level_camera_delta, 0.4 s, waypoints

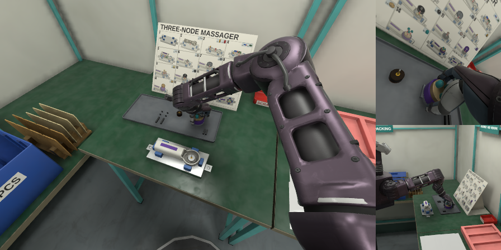R 40 491 460, 0 100 0, 65 0 76, 47, tips 13 8 105, 20 68 105, 4 68 105, -8 33 51, -17 33 46. Base. Camera 1315, 0 76 65, 100 0 0

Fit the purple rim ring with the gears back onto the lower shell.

R496462473500500500485t504543485i498477494m500479492r500501497l500501499 B500500500
